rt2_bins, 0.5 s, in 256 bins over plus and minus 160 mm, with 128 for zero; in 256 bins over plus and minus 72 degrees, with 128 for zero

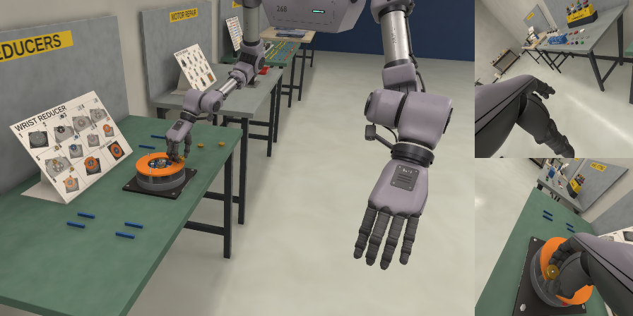R 292 -330 94, -1 -1 -100, 100 -3 -1, 31, tips 15 24 125, 22 69 126, 5 70 125, -11 40 64, -27 38 57. L 592 425 300, 0 0 -100, -100 0 0, 96, tips 15 12 123, 26 -105 124, 5 -106 125, -16 -106 122, -40 -102 103. Base. Camera 1125 490 692, -73 -50 -46, -57 82 3

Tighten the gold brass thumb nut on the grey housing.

0 127 127 128 128 128 229 173 128 128 128 128 128 128 128 128 128 128 128 129 128 128 128 128 128 128 128 128 128 0 128 128 128 128 128 128 128 128 128 128 128 128 128 128 128 128 128 128
